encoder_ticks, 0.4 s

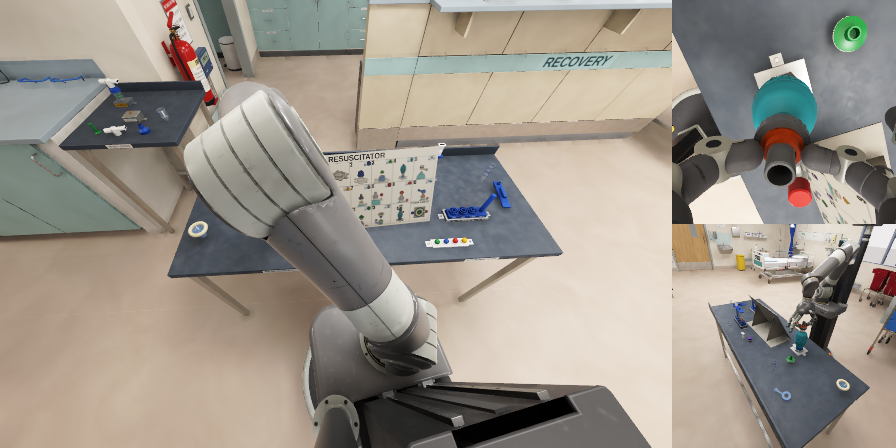R joints -64 29 -56 102 6 76 6, 539 186 215, -2 1 -100, 88 -48 -3, 30, tips 0 -29 158, 30 95 176, 0 24 160, -30 95 176. Torso joints 684. Base. Camera 10 142 782, 55 -12 -82, -21 -98 0
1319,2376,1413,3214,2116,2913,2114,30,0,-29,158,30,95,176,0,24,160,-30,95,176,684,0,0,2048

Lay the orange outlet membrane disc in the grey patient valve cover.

1318,2375,1413,3216,2117,2910,2115,34,0,-31,158,30,95,176,0,27,160,-30,94,176,684,0,0,2048
